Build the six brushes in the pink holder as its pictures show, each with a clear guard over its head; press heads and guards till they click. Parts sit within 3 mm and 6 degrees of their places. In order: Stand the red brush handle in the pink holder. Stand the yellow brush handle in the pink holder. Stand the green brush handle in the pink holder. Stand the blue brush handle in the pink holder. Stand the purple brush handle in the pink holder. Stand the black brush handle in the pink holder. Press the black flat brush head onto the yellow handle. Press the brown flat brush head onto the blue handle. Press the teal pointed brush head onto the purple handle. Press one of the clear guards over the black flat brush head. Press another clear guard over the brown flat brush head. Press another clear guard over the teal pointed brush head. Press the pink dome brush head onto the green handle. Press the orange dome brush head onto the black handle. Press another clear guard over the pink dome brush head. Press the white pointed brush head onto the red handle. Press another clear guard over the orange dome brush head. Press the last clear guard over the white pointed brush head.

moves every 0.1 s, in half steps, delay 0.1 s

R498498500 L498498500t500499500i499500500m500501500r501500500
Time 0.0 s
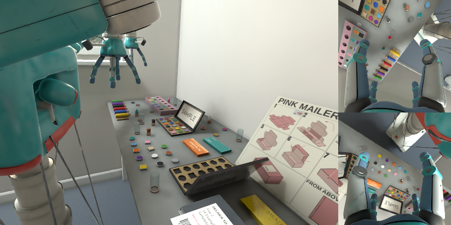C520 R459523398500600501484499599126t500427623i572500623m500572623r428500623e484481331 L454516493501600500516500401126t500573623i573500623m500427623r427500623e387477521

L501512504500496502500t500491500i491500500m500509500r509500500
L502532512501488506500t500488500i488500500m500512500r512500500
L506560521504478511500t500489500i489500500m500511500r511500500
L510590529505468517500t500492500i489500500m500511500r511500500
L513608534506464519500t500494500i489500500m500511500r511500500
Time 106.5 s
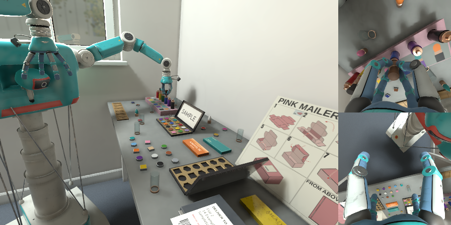C520 R393523416501600501563499578126t500427623i572500623m500572623r428500623e361480353 L501572567504600503560500420013t500513622i515500622m500487621r488500621e435488561

L498548502
L498538502
L498528502
L498518500
L498510500
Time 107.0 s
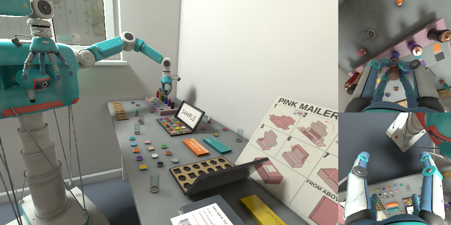C520 R394523417500600501563499578126t500427623i572500623m500572623r428500623e361480353 L501572567503600503559501419013t500513622i515500622m500487622r488500621e434487561

L498504502
L498504500
L498504500
hold
hold
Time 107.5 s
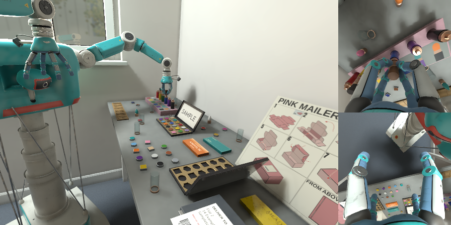C520 R395523417500600501563499578126t500427623i572500623m500572623r428500623e361480353 L501572567503600502559500419013t500513622i515500623m500487622r488500621e434486561

hold
L498512500
L498522500
L498532500
L498542502
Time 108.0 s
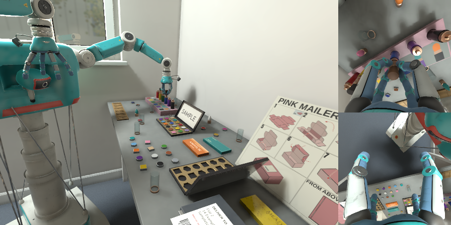C520 R394523417501600501563499578126t500427623i572500623m500572623r428500623e361480353 L501572567503600503559500419013t500513622i515500623m500486622r487500621e434487561

L498552502
L496560503
L496568503
L496574503m500534473r531500478
L507508505498500500500
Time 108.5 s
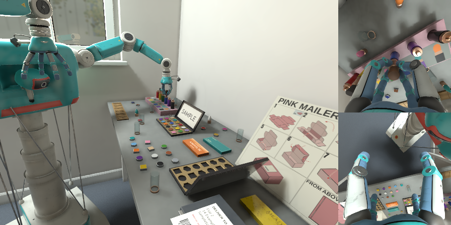C520 R393523416501600501563499578126t500427623i572500623m500572623r428500623e361480353 L501573567504600503559500420014t500513622i515500623m500486622r488500618e435488561

hold
hold
hold
L503512504500500500500
L500510502
